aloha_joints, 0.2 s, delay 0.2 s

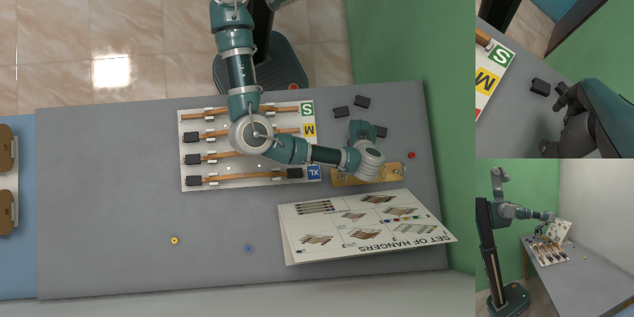R joints 79 20 -98 75 121 -76 -104, 483 38 865, 5 8 -100, -85 53 0, 29, tips 15 16 124, 15 77 125, 6 44 74, -10 40 66, -21 39 59. Torso joints 710. Base. Camera 540 -372 2119, -12 5 -99, 44 90 -1
[1.370, 0.356, -1.709, 1.309, 2.110, -1.320, -1.807, 0.31, 0.015, 0.016, 0.124, 0.015, 0.077, 0.125, 0.006, 0.044, 0.074, -0.010, 0.040, 0.066, -0.021, 0.039, 0.059, 0.710, 0.000, 0.000, 0.000]

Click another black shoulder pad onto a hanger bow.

[1.355, 0.055, -1.714, 0.961, 2.139, -1.339, -1.717, 0.31, 0.015, 0.015, 0.124, 0.015, 0.078, 0.125, 0.006, 0.044, 0.074, -0.010, 0.040, 0.066, -0.021, 0.039, 0.059, 0.710, 0.000, 0.000, 0.000]
